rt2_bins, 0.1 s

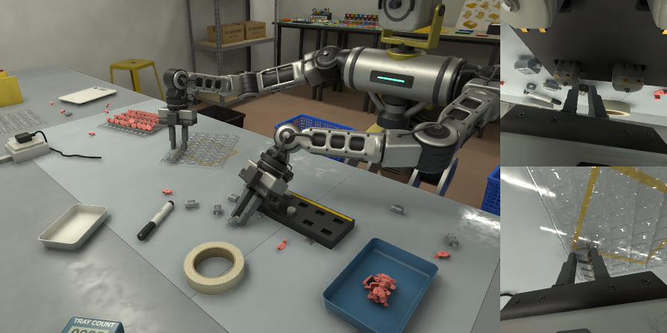R 481 -495 23, 16 9 -98, -51 86 -1, 27. L 610 -95 16, 62 -17 -77, 26 97 0, 18. Base. Camera 1046 352 486, -64 -60 -48, -68 73 -2

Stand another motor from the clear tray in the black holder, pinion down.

0 128 128 130 128 128 128 255 128 128 130 128 128 128 255 128 128 128
